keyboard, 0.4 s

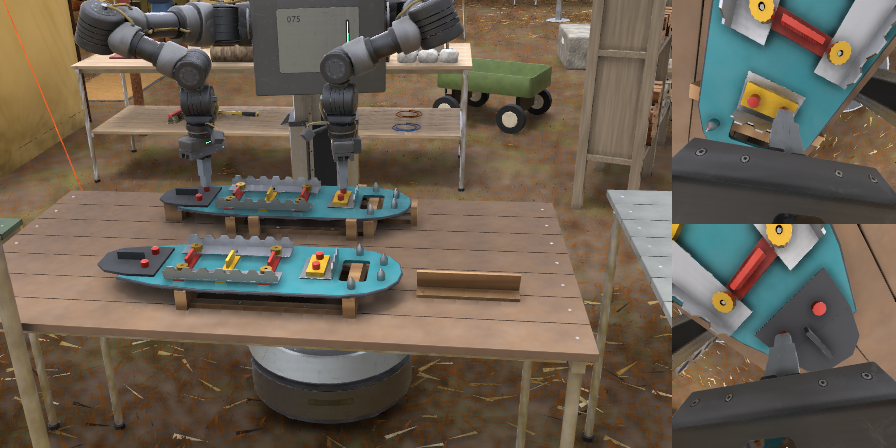R -347 652 1744, 0 100 -1, -63 -1 -77, 0. L -2 645 1686, 0 100 -1, -7 1 100, 0. Base. Camera 734, -1 41 91, 100 3 0

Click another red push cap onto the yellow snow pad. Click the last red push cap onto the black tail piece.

R> r3 L> r3
